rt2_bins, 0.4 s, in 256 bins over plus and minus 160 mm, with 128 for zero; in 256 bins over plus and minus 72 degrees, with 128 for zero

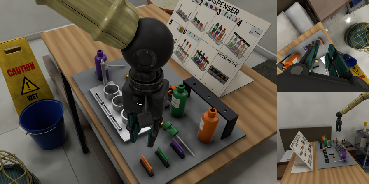R 709 -361 201, -1 0 -100, -81 59 0, 28. Camera 592 -685 653, 22 69 -69, 95 -30 0

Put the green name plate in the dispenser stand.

0 168 141 67 128 128 178 191
